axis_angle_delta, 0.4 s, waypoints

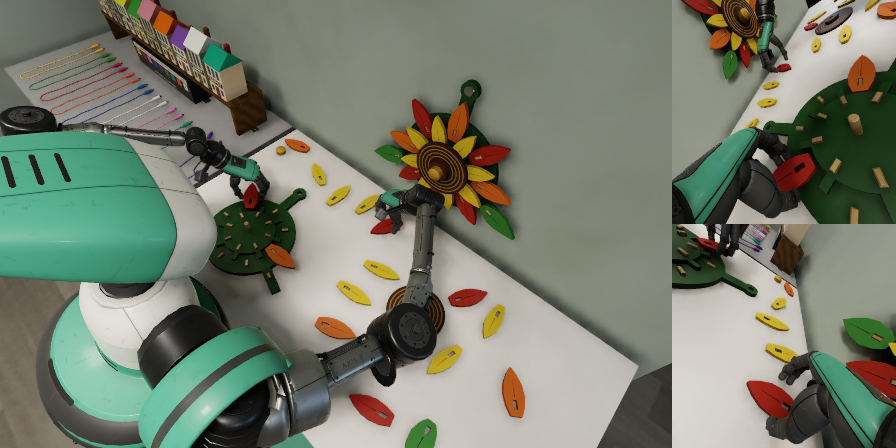R 639 -33 28, 0 0 -100, 36 93 0, 53, tips 15 13 125, 23 80 126, 7 81 125, -10 40 66, -22 39 60. L 423 307 38, 0 1 -100, -76 65 1, 38, tips 15 -17 125, 24 -70 125, 6 -70 125, -10 -43 56, -22 -42 50. Base. Camera 85 -392 855, 43 44 -79, 71 -70 0

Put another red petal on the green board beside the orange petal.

right position: 0.0 0.0 -1.6; rotation: 0.00 0.08 1.00 0.5; gripper: 5.3; thumb: 0.0 -0.1 0.0; index: 0.0 0.0 0.0; middle: 0.0 0.0 0.0; ring: 0.0 0.0 0.0; little: 0.0 0.0 0.0
left position: 0.0 0.0 -0.6; gripper: 2.3; thumb: 0.1 -1.3 -0.2; index: -0.1 0.6 -0.1; middle: 0.0 0.5 -0.1; ring: 0.0 0.1 0.0; little: 0.1 0.1 0.0
base: 0.0 0.0 0.0
